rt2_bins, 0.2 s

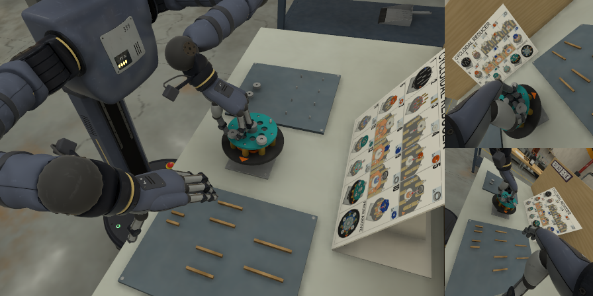R 538 -361 192, 0 0 -100, 34 94 0, 96, tips 15 -26 115, 21 119 115, 4 121 117, -12 121 113, -28 117 92. L 492 -70 114, 1 1 -100, -99 -16 -1, 15, tips 14 -32 124, 24 -63 125, 6 -61 124, -10 -40 61, -21 -40 55. Base. Camera 830 -571 707, -41 55 -73, 85 51 -9

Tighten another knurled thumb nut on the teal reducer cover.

0 128 128 128 128 128 128 0 128 128 128 128 128 128 128 128 128 128 128 128 128 128 128 129 128 128 128 130 69 255 128 128 127 128 129 127 128 128 128 128 128 127 128 128 127 128 128 128
